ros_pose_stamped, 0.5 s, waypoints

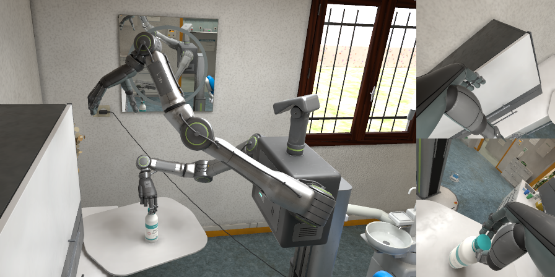R 568 -487 201, 0 1 -100, -18 98 1, 29, tips 18 31 148, 28 78 149, 7 79 149, -12 51 66, -26 50 61. L 706 -80 880, 0 0 -100, -100 0 0, 114, tips 18 13 147, 25 -124 148, 5 -124 149, -15 -125 145, -33 -123 122. Camera 635 1112 1257, -20 -91 -38, -98 19 5
right_pose: {position: {x: 0.5682, y: -0.4867, z: 0.2005}, orientation: {x: 0.088, y: -0.996, z: -0.006, w: 0.001}}
right_gripper: {position: 0.0294}
right_thumb: {thumb_x: 0.0181, thumb_y: 0.0313, thumb_z: 0.1477}
right_index: {index_x: 0.0284, index_y: 0.0783, index_z: 0.1489}
right_middle: {middle_x: 0.0068, middle_y: 0.0787, middle_z: 0.1489}
right_ring: {ring_x: -0.0118, ring_y: 0.0509, ring_z: 0.0665}
right_little: {little_x: -0.0262, little_y: 0.0498, little_z: 0.0608}
left_pose: {position: {x: 0.7059, y: -0.0805, z: 0.8799}, orientation: {x: 0.707, y: -0.707, z: -0.002, w: 0.000}}
left_gripper: {position: 0.1142}
left_thumb: {thumb_x: 0.0179, thumb_y: 0.0126, thumb_z: 0.1470}
left_index: {index_x: 0.0251, index_y: -0.1241, index_z: 0.1484}
left_middle: {middle_x: 0.0048, middle_y: -0.1245, middle_z: 0.1491}
left_ring: {ring_x: -0.0149, ring_y: -0.1251, ring_z: 0.1447}
left_little: {little_x: -0.0334, little_y: -0.1229, little_z: 0.1224}

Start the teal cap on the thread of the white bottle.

right_pose: {position: {x: 0.5686, y: -0.4869, z: 0.1969}, orientation: {x: 0.060, y: -0.998, z: -0.003, w: 0.001}}
right_gripper: {position: 0.0144}
right_thumb: {thumb_x: 0.0196, thumb_y: 0.0543, thumb_z: 0.1407}
right_index: {index_x: 0.0269, index_y: 0.0668, index_z: 0.1453}
right_middle: {middle_x: 0.0068, middle_y: 0.0682, middle_z: 0.1449}
right_ring: {ring_x: -0.0121, ring_y: 0.0503, ring_z: 0.0666}
right_little: {little_x: -0.0257, little_y: 0.0498, little_z: 0.0609}
left_pose: {position: {x: 0.7059, y: -0.0808, z: 0.8799}, orientation: {x: 0.707, y: -0.707, z: -0.001, w: 0.000}}
